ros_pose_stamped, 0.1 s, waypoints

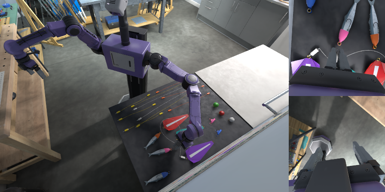R 488 -468 273, 0 0 -100, 0 -100 0, 94. L 534 561 39, 25 -24 -94, -69 -73 0, 11. Base. Camera 844 452 934, -55 -21 -81, -36 93 1
right_pose: {position: {x: 0.4882, y: -0.4677, z: 0.2727}, orientation: {x: 1.000, y: 0.000, z: 0.000, w: 0.000}}
right_gripper: {position: 0.0940}
left_pose: {position: {x: 0.5342, y: 0.5606, z: 0.0393}, orientation: {x: 0.915, y: -0.363, z: 0.164, w: 0.067}}
left_gripper: {position: 0.0107}
base: {forward: 0.0000, left: 0.0000, turn_left: 0.000}

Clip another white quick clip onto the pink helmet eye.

right_pose: {position: {x: 0.4879, y: -0.4683, z: 0.2725}, orientation: {x: 1.000, y: 0.000, z: 0.000, w: 0.000}}
left_pose: {position: {x: 0.5340, y: 0.5604, z: 0.0346}, orientation: {x: 0.915, y: -0.363, z: 0.164, w: 0.066}}
left_gripper: {position: 0.0000}
base: {forward: 0.0005, left: 0.0000, turn_left: 0.000}
